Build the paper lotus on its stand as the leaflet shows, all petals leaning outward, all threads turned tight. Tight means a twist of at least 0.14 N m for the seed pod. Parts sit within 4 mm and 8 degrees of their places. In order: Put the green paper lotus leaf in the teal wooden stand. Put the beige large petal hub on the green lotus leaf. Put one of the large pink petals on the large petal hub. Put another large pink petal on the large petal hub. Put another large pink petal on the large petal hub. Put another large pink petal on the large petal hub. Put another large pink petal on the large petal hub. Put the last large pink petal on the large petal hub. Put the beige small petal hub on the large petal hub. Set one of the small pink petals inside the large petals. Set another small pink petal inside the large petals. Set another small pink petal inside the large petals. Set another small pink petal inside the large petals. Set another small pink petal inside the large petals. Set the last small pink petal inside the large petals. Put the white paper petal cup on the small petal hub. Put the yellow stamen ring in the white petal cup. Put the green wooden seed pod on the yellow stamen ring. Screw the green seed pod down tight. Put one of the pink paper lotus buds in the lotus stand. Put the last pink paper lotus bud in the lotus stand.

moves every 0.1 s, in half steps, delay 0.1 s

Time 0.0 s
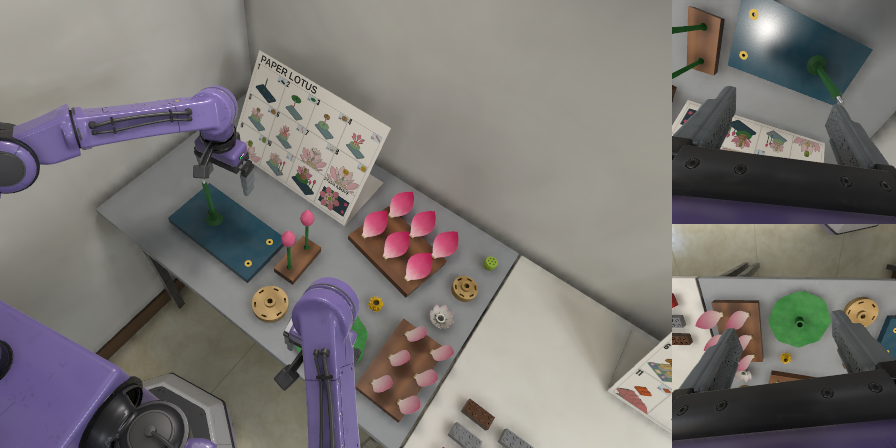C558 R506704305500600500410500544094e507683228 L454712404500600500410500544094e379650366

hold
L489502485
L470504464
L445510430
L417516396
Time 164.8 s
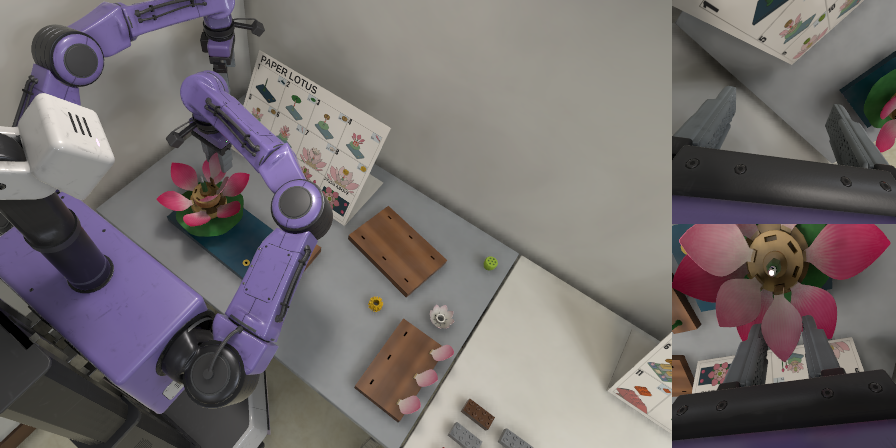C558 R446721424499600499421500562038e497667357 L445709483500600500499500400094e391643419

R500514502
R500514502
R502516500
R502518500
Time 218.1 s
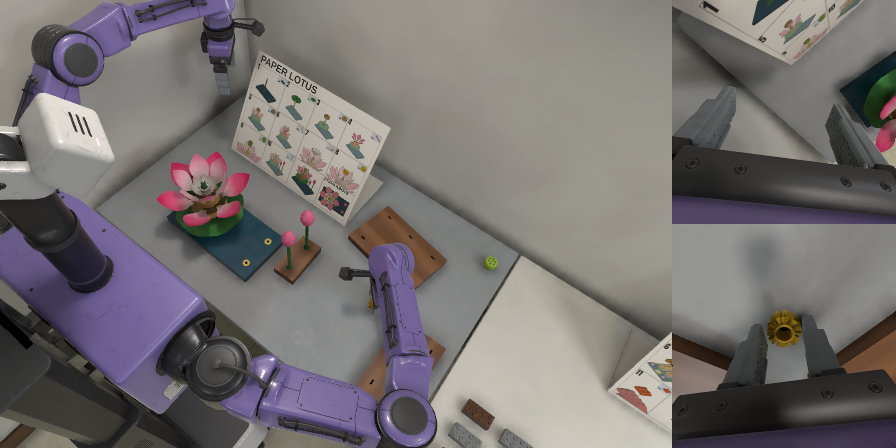C558 R542767356500600500493500600038e538691275 L445709483500600500499500400094e391643419

hold
R500498500500500500497
hold
R500498500500500500497
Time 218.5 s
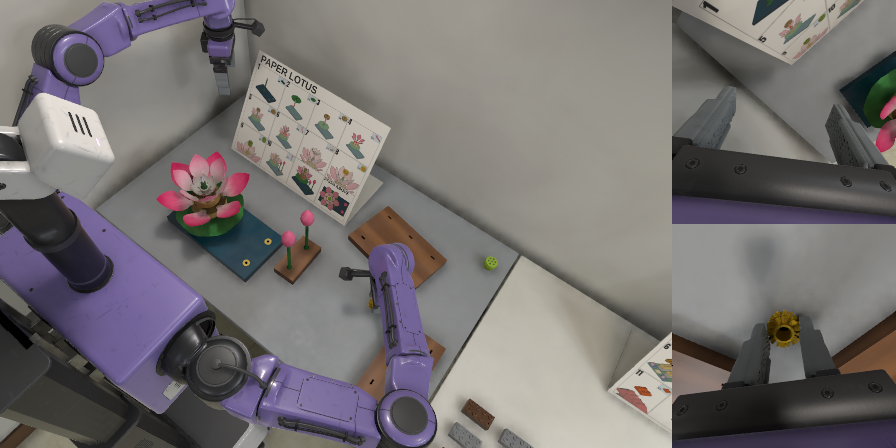C558 R542767356500600500493500600033e538691275 L445709483500600500499500400094e391643419

hold
hold
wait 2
R498472500
R496440502
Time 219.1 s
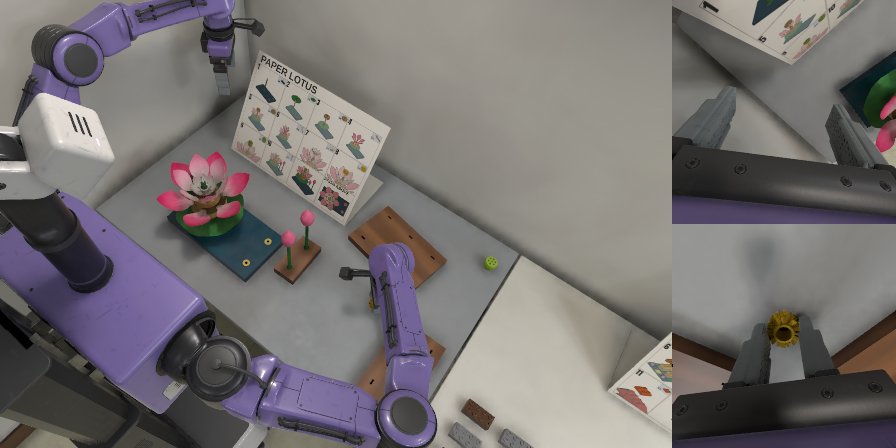C558 R542766356500600500493500600032e538691275 L445709483500600500499500400094e391643419

R483394509500496500500
R469360518500492500500
R444344530500484500500
R421344543500478500500e507458539
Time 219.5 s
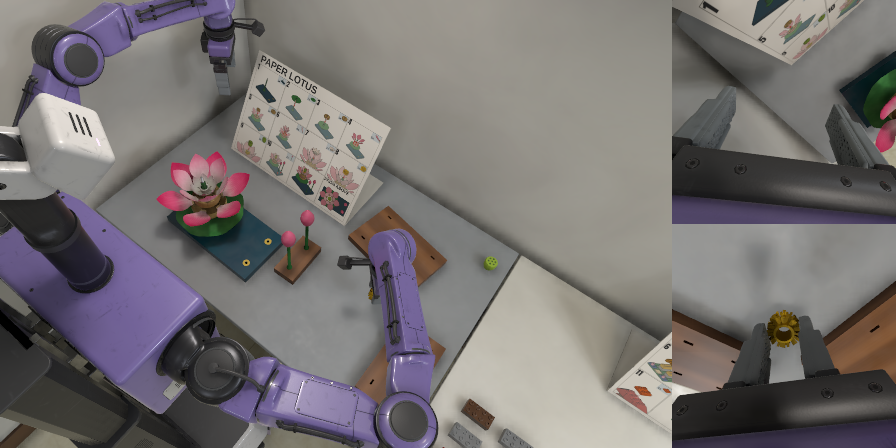C558 R540751358500600500491500600032e537688274 L445709483500600500499500400094e391643419

R396356553498470500500e510452563
R379368564498466500500e510448583
R367384571498462500500
R356398576500460500500
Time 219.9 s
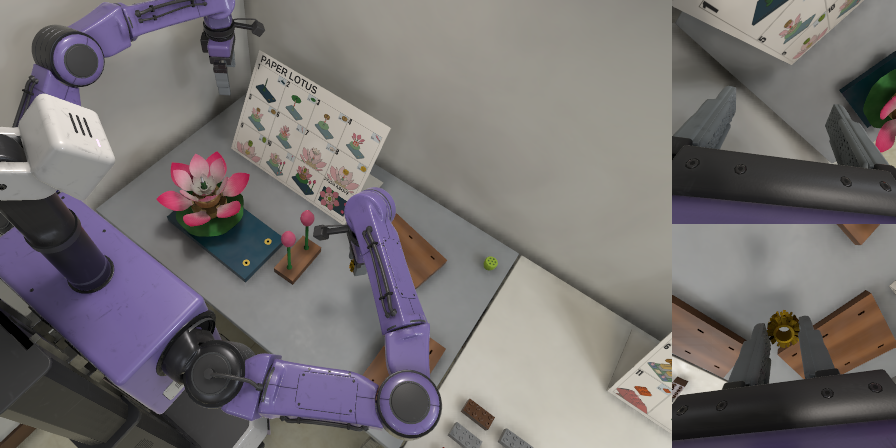C558 R525729366500600500476500597032e539681281 L445709483500600500499500400094e391643419

R350412578500458500500e487430623
R346422581500456500500e477432631
R342432583500454502500e464438640
R338442585500454502500e450442645
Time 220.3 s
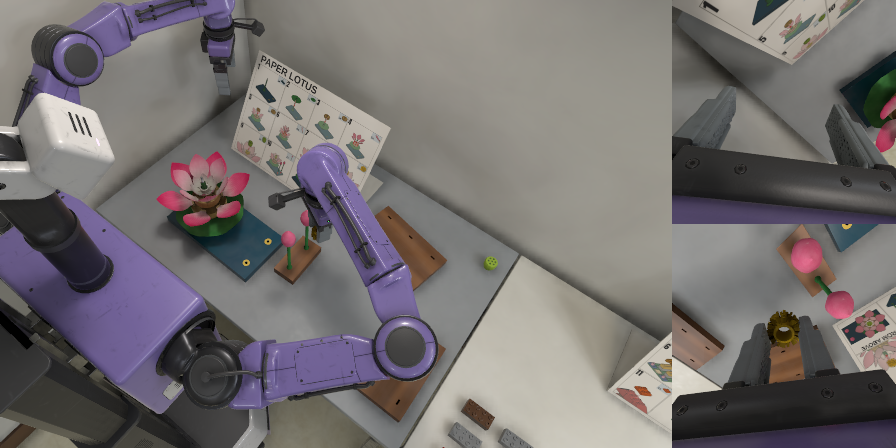C558 R502715378501600500456501590032e537670299 L445709483500600500499500400094e391643419

R336450587500452502500e438452646
R332458586500452502500e424460645
R331466588500452502500e412470644
R329474588502452502500e398480641
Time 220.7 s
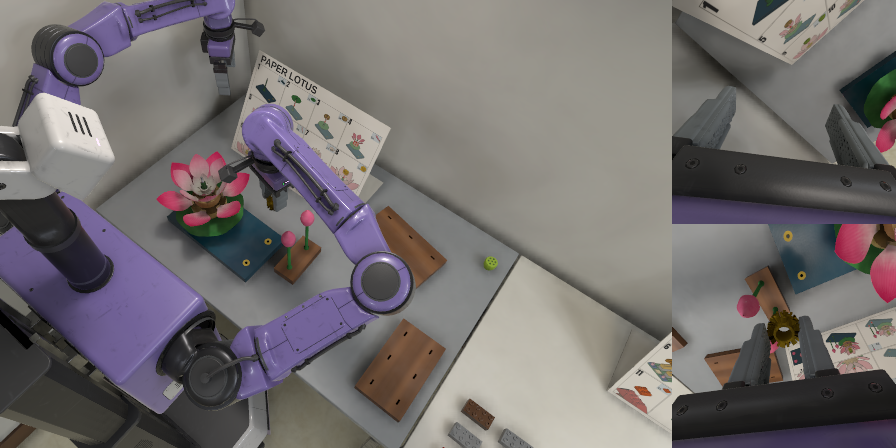C558 R478707391500600499435501576032e529662322 L445709483500600500499500400094e391643419

R329486590502452502500e386492634
R331498588502452502500e377506628
R344514581502456502500e380518612
R365530571502462500500e391530593
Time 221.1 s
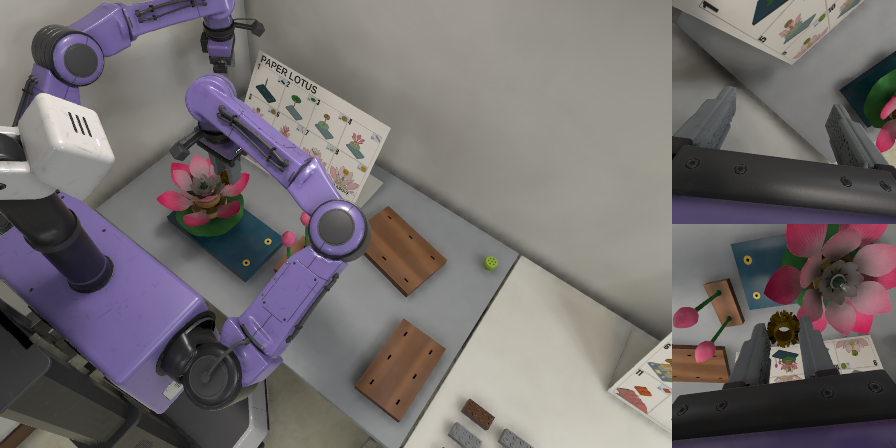C558 R452705404500600499418501557032e512659343 L445709483500600500499500400094e391643419

R404544549502474500500e425536565
R444554528
R477542512502494502500
R494526506
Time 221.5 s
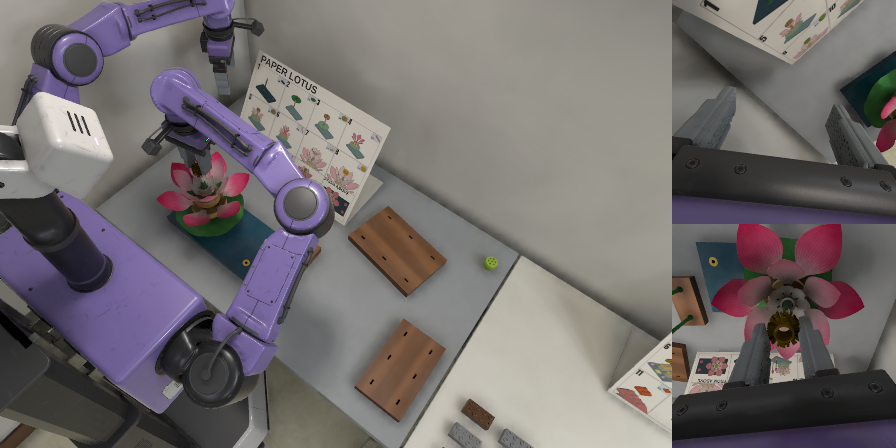C558 R437711412501600499411501545032e498663355 L445709483500600500499500400094e391643419

hold
hold
hold
hold
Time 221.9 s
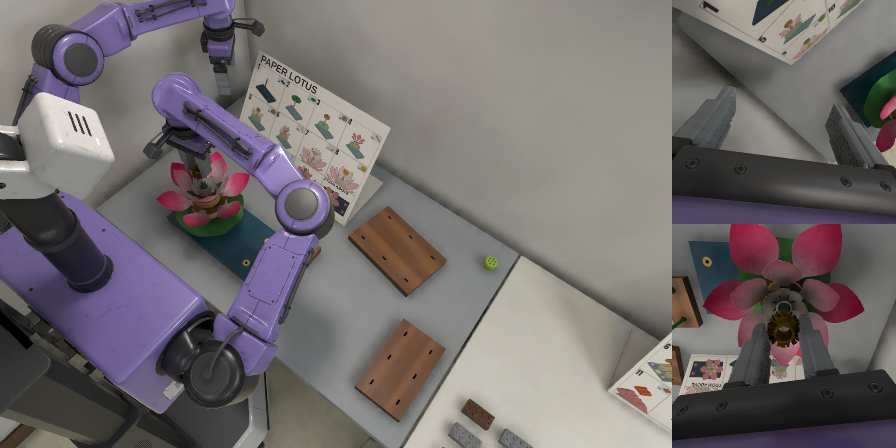C558 R436713412500600499410500544032e498665356 L445709483500600500499500400094e391643419

R500510500
R500520498
R500530498
R500536498
R500538500e508526505
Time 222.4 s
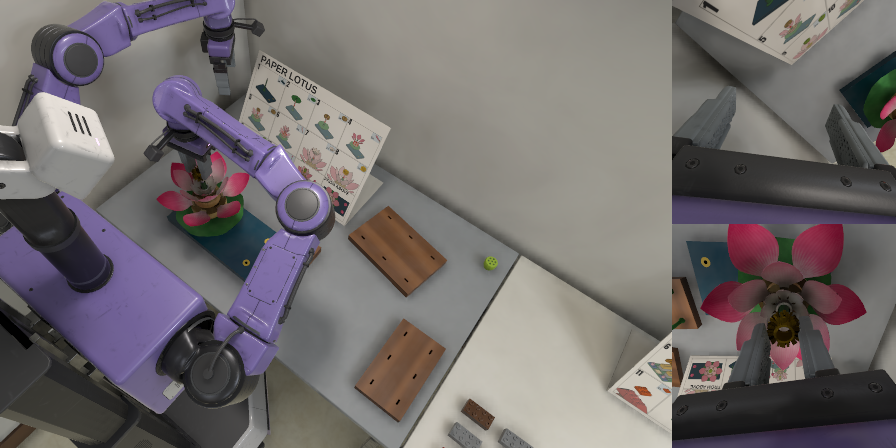C558 R437715412500600499410500544032e498666356 L445709483500600500499500400094e391643419

R500540500
R500540500
R500538500
R500528498
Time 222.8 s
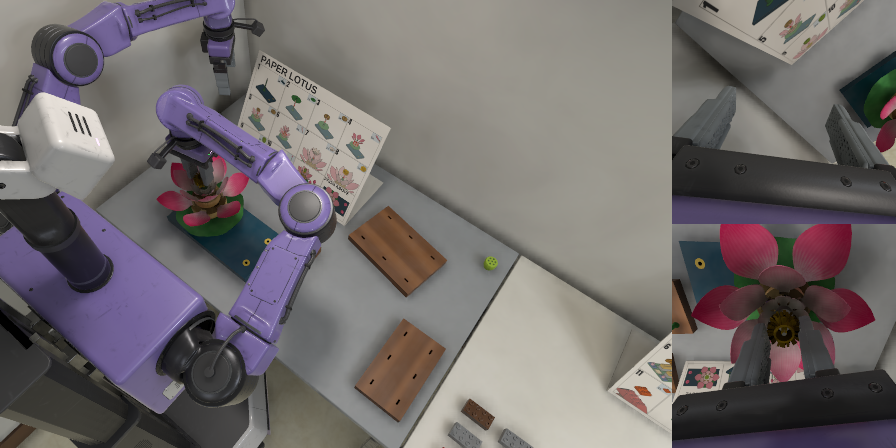C558 R437721412500600499410500544032e499670357 L445709483500600500499500400094e391643419

hold
hold
hold
hold
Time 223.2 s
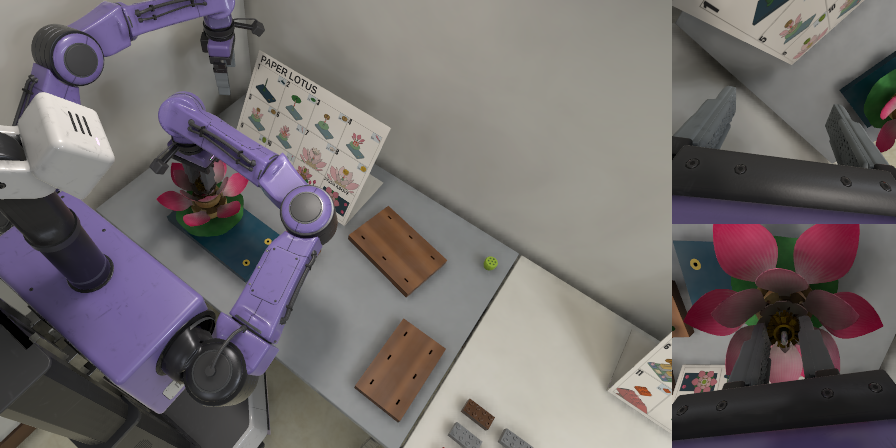C558 R437725412500600499410500544032e500672357 L445709483500600500499500400094e391643419

R498500498500498500507
hold
hold
R500500500
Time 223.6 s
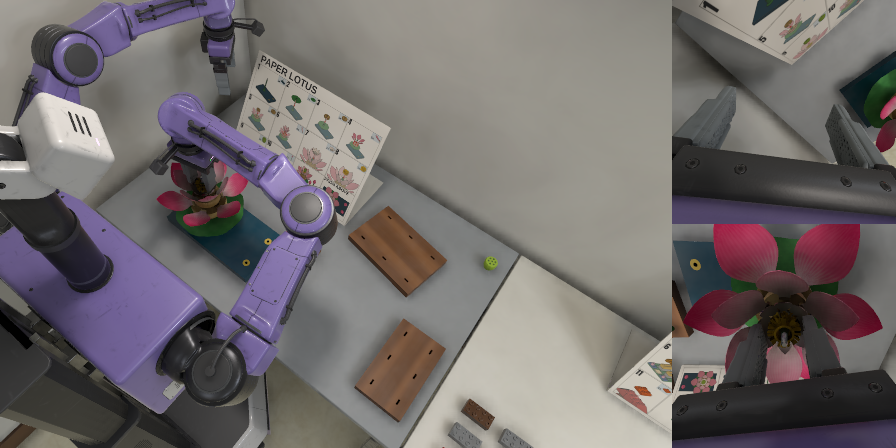C558 R436725412500600499410500544039e500672357 L445709483500600500499500400094e391643419

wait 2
R500480500
R500460500e496482496
R500438500e492470493
R500426500e491464491
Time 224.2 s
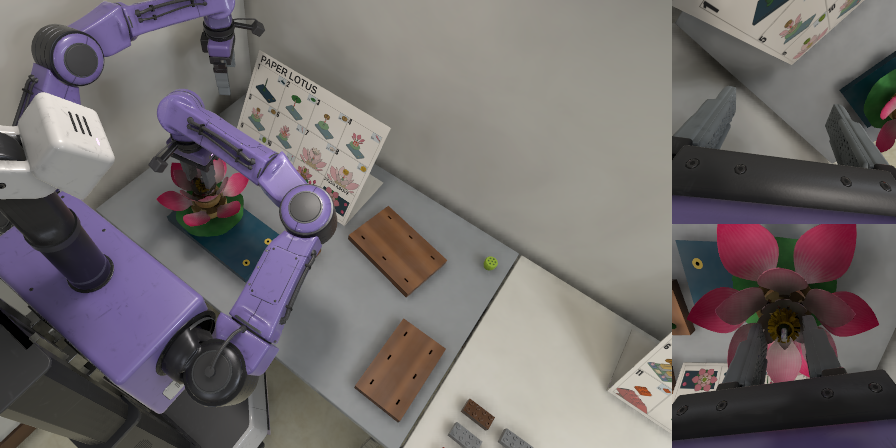C558 R436722412500600499410500544039e500670357 L445709483500600500499500400094e391643419

R500426500e489462491
R502432502500502500500e489464491
R500454500
hold
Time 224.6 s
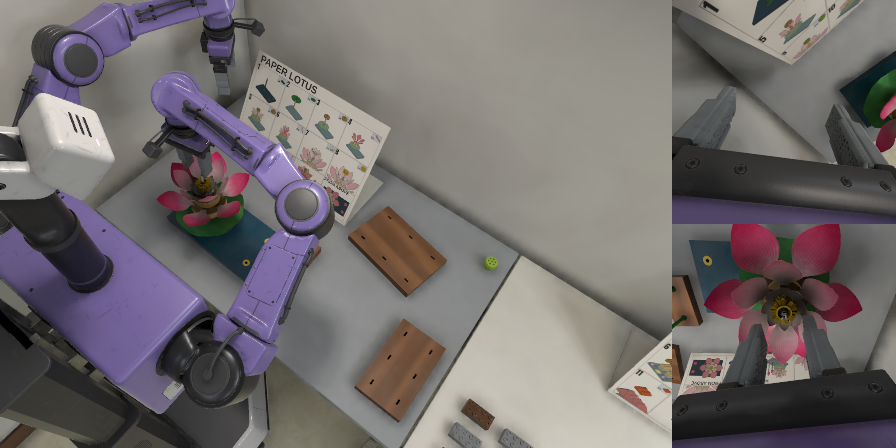C558 R437711412500600500410500544039e498665356 L445709483500600500499500400094e391643419

R500490500
hold
hold
hold
B501500501
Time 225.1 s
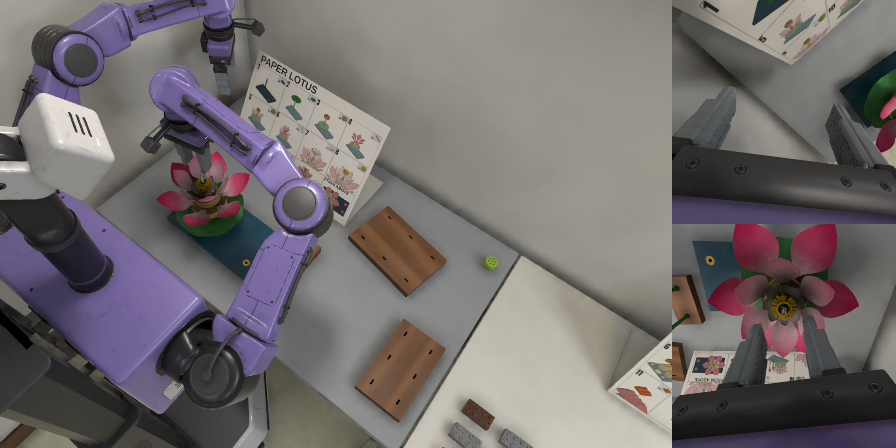C558 R437709412500600500410500544039e497663355 L445709483500600500499500400094e391643419

B509500504
B525500510
B541501520
L505508510 B551502531
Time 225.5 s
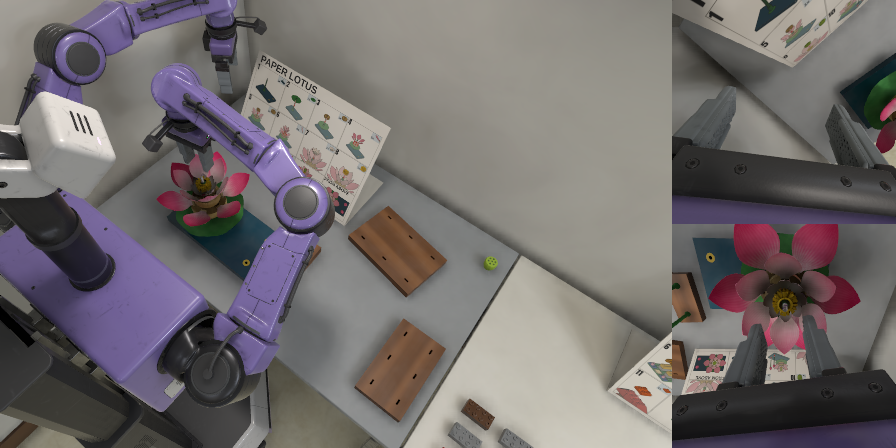C558 R438708414500600500411500545039e500663358 L447708484500600500499500400094e394643422

B553502532
B546502527
B532502521
B514502513
